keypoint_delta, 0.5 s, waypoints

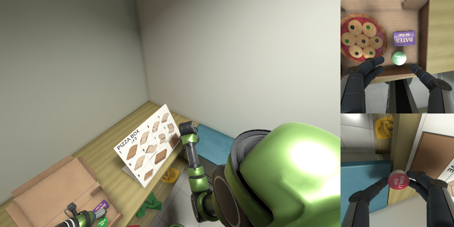R 111 723 528, -19 87 46, -88 -36 32, 37, tips 0 -26 145, 12 28 146, -12 29 147. L -317 684 84, -7 99 16, 74 -5 67, 56, tips 0 37 145, 12 -36 147, -12 -36 147. Base. Head -33 41. Camera 1634, 0 66 75, 100 0 0

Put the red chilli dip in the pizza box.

R471525406464474538541458559t500508498i500498499m500489498 L492499491507497508502503500t500501500i500500500m500500500 B500500500
